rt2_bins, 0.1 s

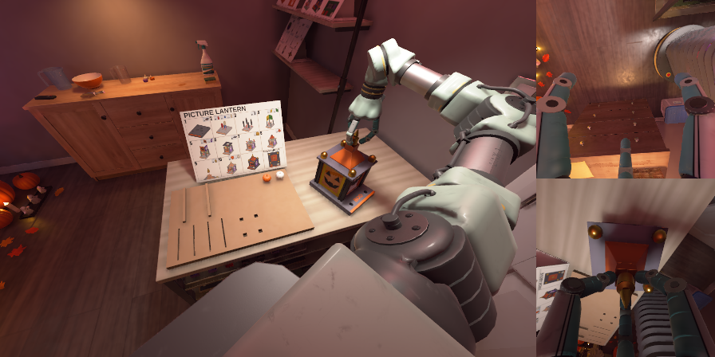R 323 -644 252, -1 0 -100, -89 46 1, 32, tips 0 -24 147, 21 12 147, -21 12 146. L 308 502 277, 0 0 -100, 0 -100 0, 142, tips 0 82 147, 71 -41 147, -71 -41 147. Base. Head -40 46. Camera 85 -53 637, 53 -45 -72, -65 -76 0

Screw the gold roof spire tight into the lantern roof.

0 128 128 129 128 128 170 197 128 128 128 128 128 128 128 128 128 128 128 128 128 128 128 0 128 128 128 128 128 128 128 128 128 128 128 128 128 128
